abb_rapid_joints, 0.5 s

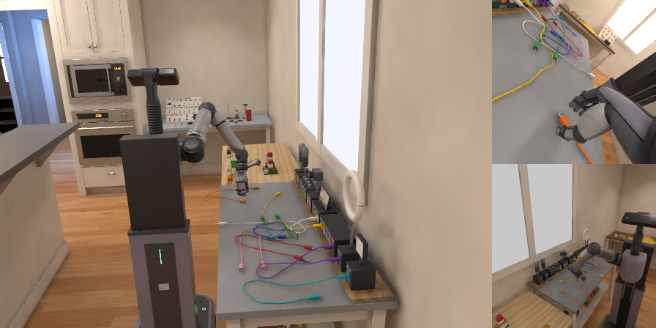R joints 125 9 -47 122 13 -44 146, 172 -400 854, -7 -17 -98, -93 35 0, 39, tips 13 14 105, 17 64 105, 3 65 105, -11 65 102. Torso joints 749. Base. Camera -1713 -326 1582, 96 -4 -29, -5 -100 -4
MoveAbsJ [125.4,8.9,-46.7,122.0,12.6,-44.3,146.3], vmax, fine, tool0;
g_MoveTo 38.6;
Set_thumb [13.0,13.7,104.7];
Set_index [17.5,64.5,105.2];
Set_middle [3.5,65.3,105.2];
Set_ring [-10.9,64.7,101.8];
Set_torso [749.2];
Set_base [0.0,0.0,0.0];

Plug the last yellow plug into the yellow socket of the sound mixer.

MoveAbsJ [124.0,10.0,-50.6,117.9,-3.4,-26.0,125.9], vmax, fine, tool0;
g_MoveTo 38.7;
Set_thumb [13.3,13.6,104.2];
Set_index [17.0,65.1,105.2];
Set_middle [3.5,64.7,105.2];
Set_ring [-10.8,65.2,101.8];
Set_base [-0.2,0.0,0.0];
